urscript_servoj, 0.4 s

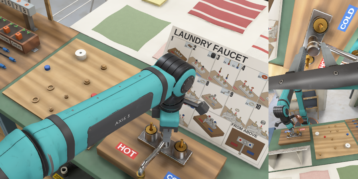R joints 18 -10 109 0 80 -132, 534 -152 123, 0 0 -100, -91 -41 0, 36. Camera 4 -327 873, 61 32 -72, 47 -88 0
servoj([0.3105, -0.1663, 1.9018, -0.0007, 1.4010, -2.2997])
rq_move(171)

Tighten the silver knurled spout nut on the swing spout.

servoj([0.3122, -0.1655, 1.9012, 0.0000, 1.4016, -2.5023])
rq_move(214)
